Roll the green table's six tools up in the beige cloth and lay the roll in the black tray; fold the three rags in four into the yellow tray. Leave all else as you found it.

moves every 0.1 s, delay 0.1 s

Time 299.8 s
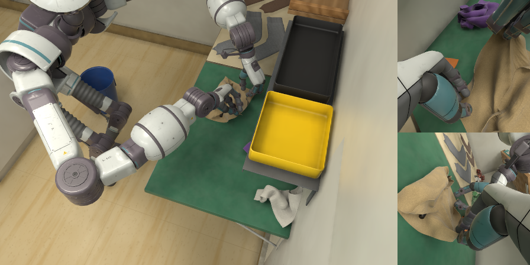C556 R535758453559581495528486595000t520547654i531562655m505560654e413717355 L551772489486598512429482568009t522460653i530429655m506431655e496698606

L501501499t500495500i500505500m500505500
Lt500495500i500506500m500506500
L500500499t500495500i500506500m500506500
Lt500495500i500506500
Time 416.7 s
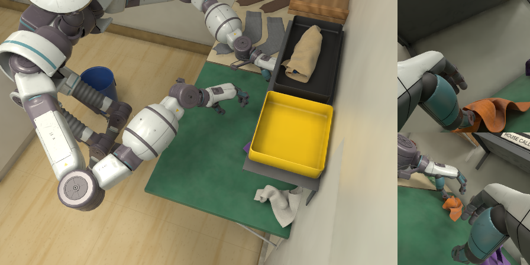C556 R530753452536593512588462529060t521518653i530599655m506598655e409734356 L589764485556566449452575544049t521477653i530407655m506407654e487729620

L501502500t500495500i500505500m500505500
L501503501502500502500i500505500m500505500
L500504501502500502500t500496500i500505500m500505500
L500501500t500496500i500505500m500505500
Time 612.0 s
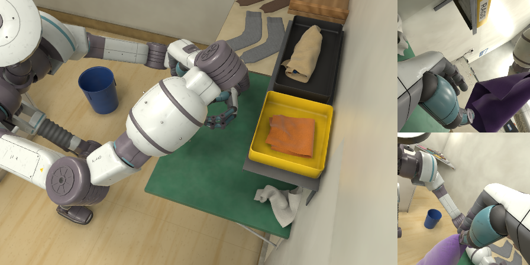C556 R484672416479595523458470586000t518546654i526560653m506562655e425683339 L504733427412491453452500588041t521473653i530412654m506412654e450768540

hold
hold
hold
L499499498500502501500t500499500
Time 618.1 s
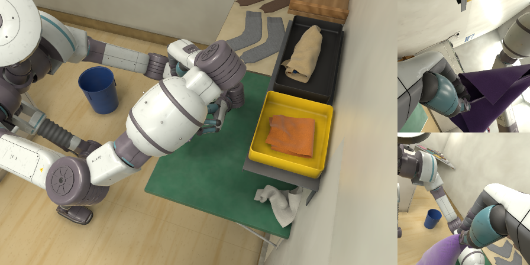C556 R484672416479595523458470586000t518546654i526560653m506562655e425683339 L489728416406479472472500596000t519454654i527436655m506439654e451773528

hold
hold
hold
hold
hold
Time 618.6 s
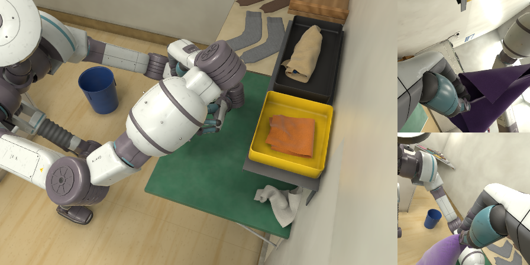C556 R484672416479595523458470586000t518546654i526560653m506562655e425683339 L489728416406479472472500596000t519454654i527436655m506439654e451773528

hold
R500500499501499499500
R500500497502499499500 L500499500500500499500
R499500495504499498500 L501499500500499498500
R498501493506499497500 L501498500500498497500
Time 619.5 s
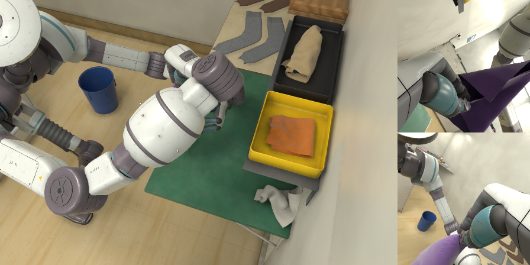C556 R483672412484593533454463581000t518546654i526560653m506562655e423689333 L490728416406486469469501595000t519454654i527436655m506439654e451772529

R498502488507500496500 L501496502502497494500
R498502487507500496500 L501496502502497493500e504491509
R498502486507500497500e492510486 L501496501501497492500e503491509
R498502486507500497500 L502496501502496492500
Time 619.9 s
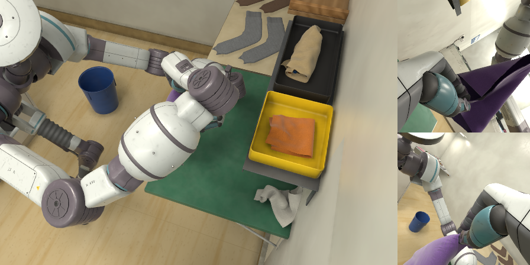C556 R482673408489590542452458577000t518546654i526560653m506562654e420695328 L490727417406495465465502594000t519454654i527436655m506439654e453768533

R497502487507500496500 L502496502502496492500
R497503487507500496500 L501496502502496492500
R498503487507500496500 L501496501502496492500
R498503486507500496500 L502495501502495492500
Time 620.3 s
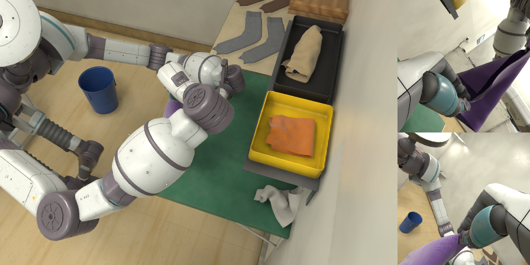C556 R481674403494586551449454573000t518546654i526560653m506562654e417700323 L491725417409507460460504592000t519454654i527436655m506439654e454765536

R498504485507500496500 L501495501502495492500
R497504485507501496500e489513486 L501496501502496492500
R497505486507501496500e488513486 L501496500502496492500
R497506484507501496500 L501496500502496493500
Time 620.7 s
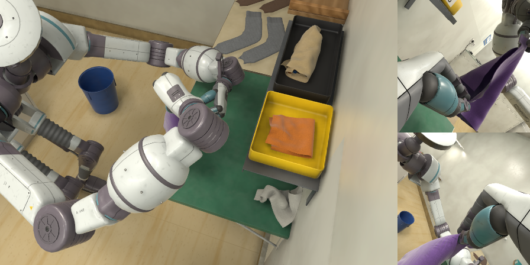C556 R481675397500581559447450568000t518546654i526560653m506562654e412706317 L492724417413519455455506589000t519454654i527436655m506439654e454762539

R497507483507501495500 L501495500502495493500
R498508483507502496500 L501496500502495493500
R498508483507502496500 L501495500503495493500
R498508483507502496500 L502495500503495493500
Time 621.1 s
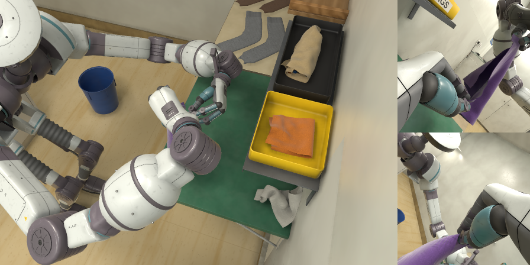C556 R480678391506574567445446564000t518546654i526560653m506562654e407713312 L493723417418529450450508586000t519454654i527437655m506439654e454758543

R498508484507502496500e486515488 L502495499503495493500
R498508485507502496500 L502495499504494493500
R498508485506503496500 L502494499504494492500
R499508486506503496500 L502494499504494493500
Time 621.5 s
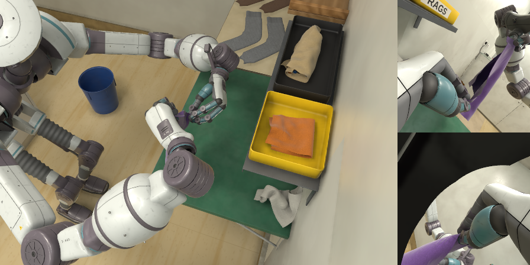C556 R479681384513566574444444561000t518546654i526560653m506562654e402720308 L494721416426540446444509583000t519454654i527437655m506439654e455754546

R499505491 L501497499502496496500
hold
hold
R501500501500500500500
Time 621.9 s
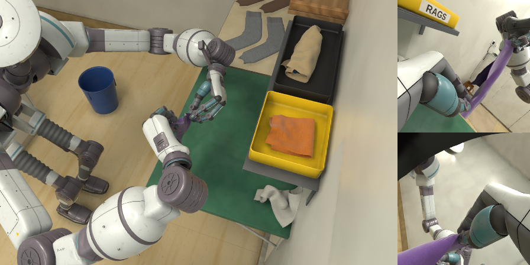C556 R479682381516563576444443559000t518546654i526560653m506562654e400723307 L495720416431545443441510580000t519454654i527437655m506439654e455752548

hold
R500500498501500499500 L500499499501500499500
R499504494503501498500e498513501 L501498499502497496500
R499508489505503497500e495524501 L502495499504495494500
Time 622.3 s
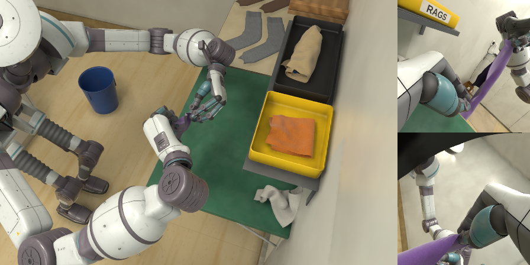C556 R479682381517562577443443559000t518546654i526560653m506562654e400725307 L495720416431546444441510580000t519454654i527437655m506439654e455752548

R500511486506503497500 L502494498505493493500
R500511485507503497500 L502493497505493492500
R500512486507503497500 L502494498504493492500
R500512487506503497500 L503494498504493493500
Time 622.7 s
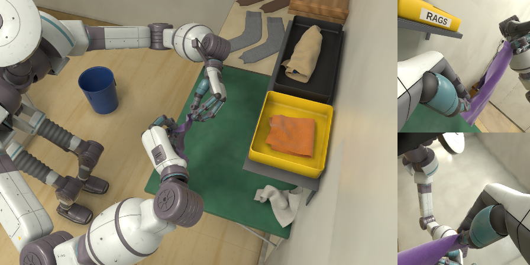C556 R479687376523554581443440556000t518546654i526560653m506562654e395734306 L496718415442556441435512575000t519454654i527437655m506439654e456746551

R501512488506503497500e492523501 L503495498505493493500e502483508
R502513488506504497500e494527506 L503495498505493493500
R502514488506504497500e493525505 L502495498505493493500
R502512489505503497500 L502495497505493493500
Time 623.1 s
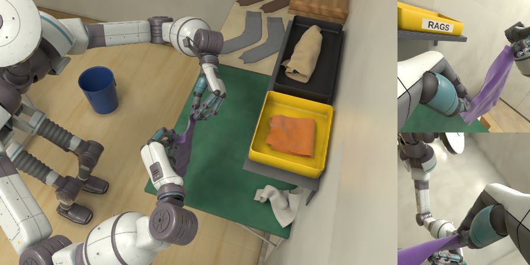C556 R480691371530546584443438554000t518546654i526560653m506562654e392744307 L498716414454565440429514569000t519454654i527437655m506439654e457739554

R501512489505503497500 L502495497505493493500
R502512490505504497500 L502495497505493494500
R502513490505504498500 L502496497505493494500
R502512491505504498500e494521506 L503495497506493494500
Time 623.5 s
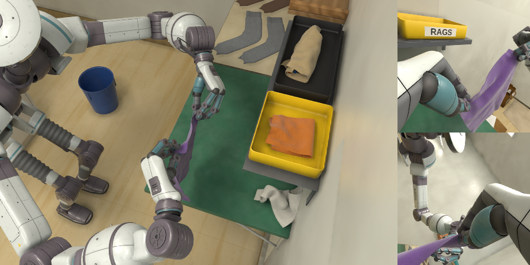C556 R481696366536538585443436552000t518546654i526560653m506562654e388751307 L500715413467573441424516563000t519454654i527437655m506439654e458734555

R503512491505504498500e496523509 L503496496506493494500
R504513492505503498500e496522510 L503495495507492494500
R504513491505503498500 L502496495507491494500
R504513492505504498500 L502495494508491493500
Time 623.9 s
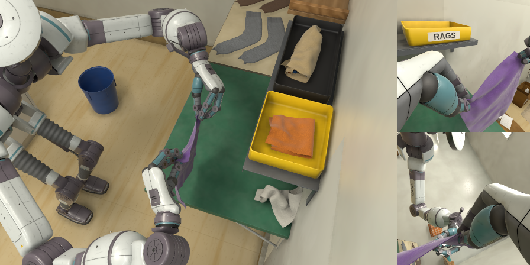C556 R483701363541531586444434550000t518546654i526560653m506562654e386759310 L501713412479581445419517556000t519454654i527437655m506439654e461729552

R503513492505504498500 L502496494508491493500
R504512493504504498500 L502495493508491494500
R504512493504503499500 L503496493508491494500
R504512493504503499500 L503495494507491494500
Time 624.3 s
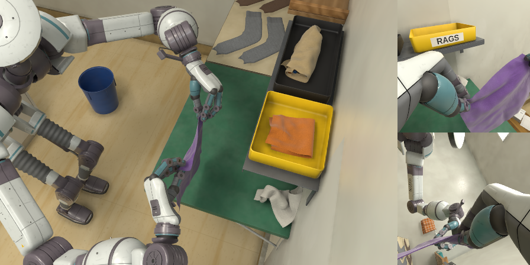C556 R484706359547524585445432549000t518546654i526560654m506562654e383765312 L503712409494588453414519547000t519454654i527437655m506439654e464724547

R504513493504504499500 L502496494507492494500
R504511493504504499500 L502497494507492495500
R504510494504504499500 L502498494507493495500
R503509496503503498500e494508502 L502498495506494496500
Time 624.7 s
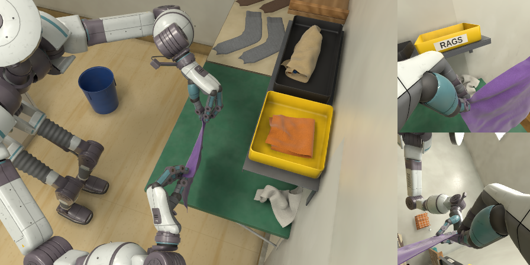C556 R486710357551518584446430547000t518546654i526560654m506562654e381770314 L505710407506592462410522538000t519454654i527437655m506439654e468719540

R503508497503503498500e494507502 L502498496505495496500
R502506497503503498500 L501498496504496497500
R501505498503503498500 L500498498502497498500
R501503498502502498500 L501500499502498499500
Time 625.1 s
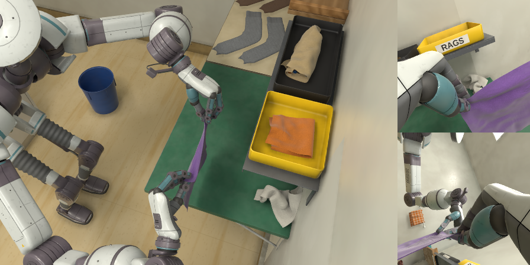C556 R488713355555513583447430547000t518546654i526560654m506562654e379773315 L506710406513594468409524534000t519454654i527437655m506439654e470717536

R501502500
R500500500
hold
hold
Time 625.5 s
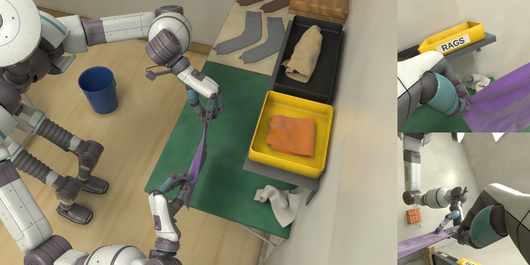C556 R488714355556511582446430546000t518546654i526560654m506562654e378774315 L506710406514594470409524533000t519454654i527437655m506439654e470716535

hold
hold
hold
hold
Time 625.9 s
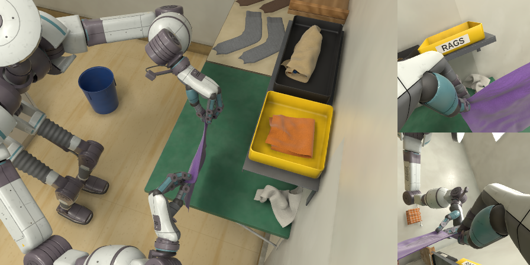C556 R488714355556511582446430546000t518546654i526560654m506562654e378774315 L506710406514594470409524533000t519454654i527437655m506439654e470716535

hold
hold
hold
hold
R501501500
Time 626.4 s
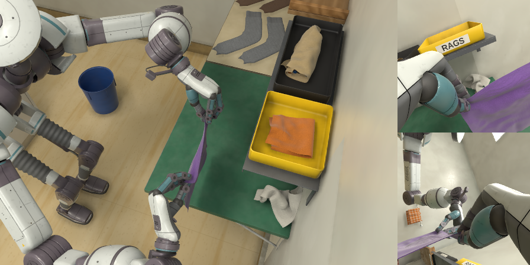C556 R488714355556511582446430546000t518546654i526560654m506562654e378774315 L506710406514594470409524533000t519454654i527437655m506439654e470716535

R502503499 L501502499
R503505499 L503504499
R503507499 L504506499
R504508499 L504507499
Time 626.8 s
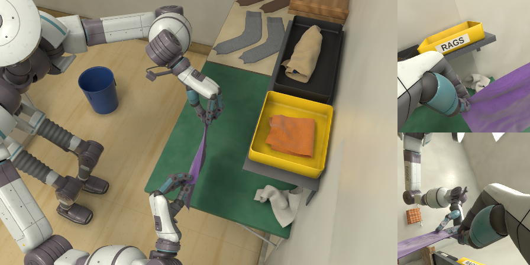C556 R489715355556511582446430546000t518546654i526560654m506562654e379774316 L507711406514594470409524533000t519454654i527437655m506439654e470717535

R504509499 L504508499
R504510499 L504508498
R504511498 L503508499
R503511499 L502508499
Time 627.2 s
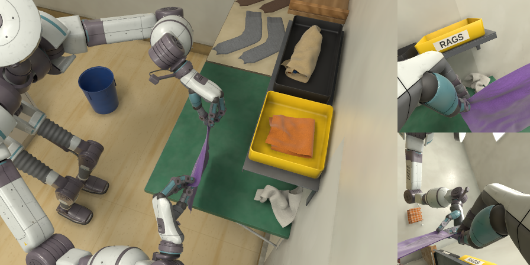C556 R491720354556511582446430546000t518546654i526560654m506562654e380775317 L508714405514594470409524533000t519454654i527437655m506439654e470719535

R501510500e498501499 L502508499
R500509500 L501508500
R499508500 L499508500e499501504
R497509501 L497509501
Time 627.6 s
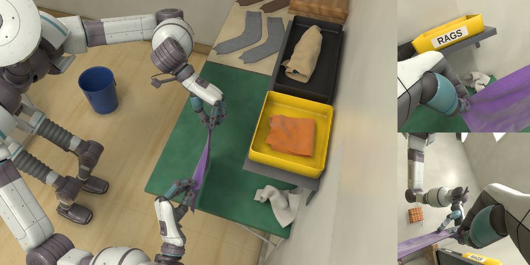C556 R491723354556511582446430546000t518546654i526560654m506562654e379776317 L509717405514594470409524533000t519454654i527437655m506439654e469720536

R496509501 L495508502
R495508501 L494508502500500501500
R494508502 L494508503
R494509502 L494509503
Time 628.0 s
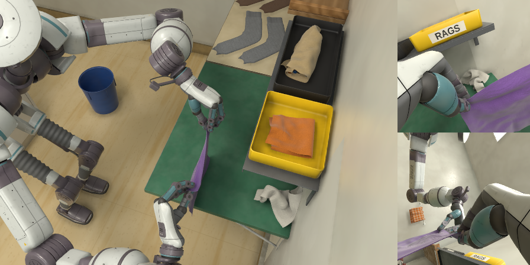C556 R489727354556511582446430546000t518546654i526560654m506562654e376779318 L507721405513594470409523533000t519454654i527437655m506439654e469722538

R494509502 L493509503500500501500
R493509502 L493509502
R492509503 L492509503
R490510503e488505498 L490510503501500501500
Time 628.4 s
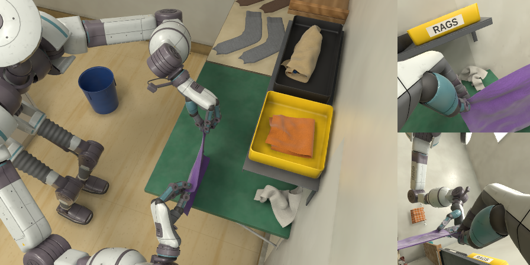C556 R486731356556511582446430546000t518546654i526560654m506562654e373782318 L504725406512594469408522533000t519454654i527437655m506439654e468724540

R489509503 L489510504
R488510504 L488509504
R488511505 L488510504
R489510504 L489510505500500501500
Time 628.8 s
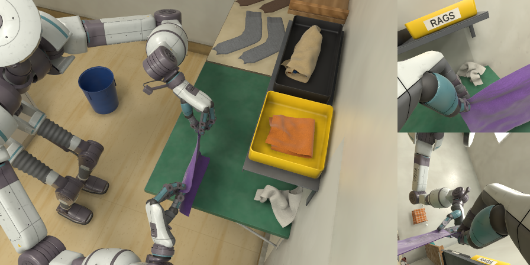C556 R482735357556511582446430546000t518546654i526560654m506562654e367785318 L499729408512595470408522533000t519454654i527437655m506439654e466726542

R489510504 L489511504
R489511504 L488510504
R488511504 L488511504501500501500e497501506
R488512504 L488512504
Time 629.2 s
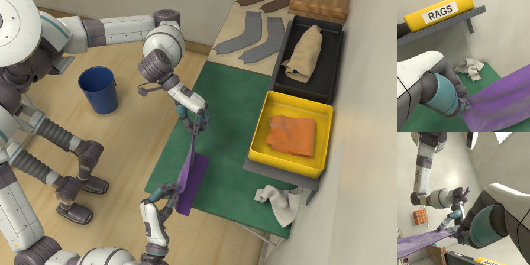C556 R477739359556511582446430546000t518546654i526560654m506562654e362788319 L494733410511595470408521533000t519454654i527437655m506439654e465728544

R487513504 L487513505
R487513504e484507499 L486514505500500501500
R487513504 L487513505
R487513505 L487514504501500501500
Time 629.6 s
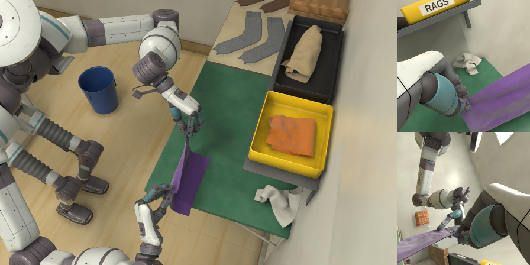C556 R472744361556511582446430546000t518546654i526560654m506562654e355791319 L489738412510595470408520533000t519454654i527437655m506439654e463730547

R487514505 L487514505501500501500
R488513504 L487512505
R488512504 L488512505500500501500
R489511504 L489511504e496503505
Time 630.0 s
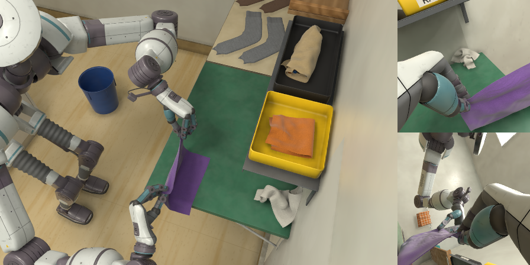C556 R466750362556511582446430546000t518546654i526560654m506562654e349794321 L483744414509595471408519533000t519454654i527437655m506439654e461733549

R490510503 L490510503501500501500e498501504
R492509503 L491509503e498501503
R494508502 L493508502
R496505501 L496505502500500501500
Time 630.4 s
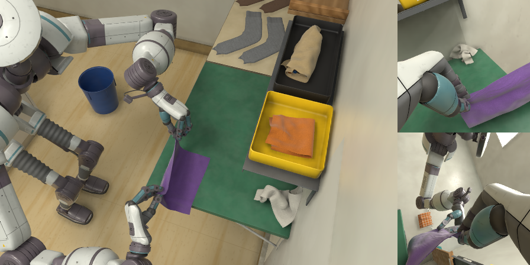C556 R463754364556511582446430546000t518546654i526560654m506562654e345796322 L479748415508596472407518533000t519454654i527437655m506439654e460734551

R497503501 L497503501
hold
hold
R500500500
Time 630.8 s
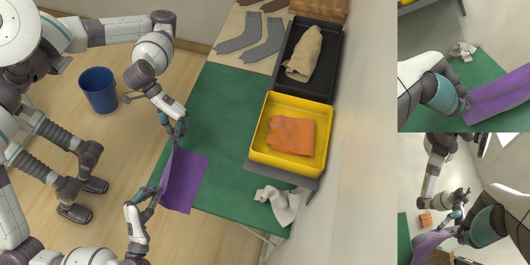C556 R461755364556511582446430546000t518546654i526560654m506562654e344797322 L478749416507596471407517533000t519454654i527437655m506439654e460734551

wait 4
R501500499500500501500e500497496 L502500500
R503501499500500502500 L504501499501500501500
R505501498501500503500 L507501498501500502500
R507502497502500504500 L509501496501500503500
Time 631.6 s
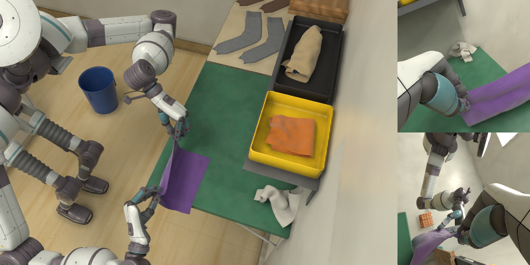C556 R462755364556512582447429546000t518546654i526560654m506562654e345796321 L479749415507596472407516533000t519454654i527437655m506439654e460734551

R509502496502500505500 L511502496502500504500
R510502496502500506500 L513502495502500504500
R511502496502501507500 L514502495502500504500
R511502496503501507500 L515502495502500504500
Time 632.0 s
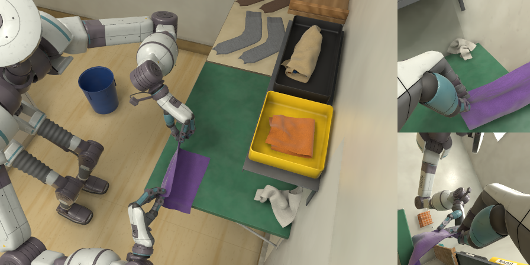C556 R466756363555514583453423544000t518546654i526560654m506562654e347795321 L484750414501597474406510534000t519454654i527437655m506439654e462734547

R510502496503500507500 L514503495502500504500
R510503496503500507500e507502504 L513503495502500504500e505496492
R509504497502501507500e507504507 L512504496502500504500e505495492
R508505498502501507500e506505509 L512505496503500504500
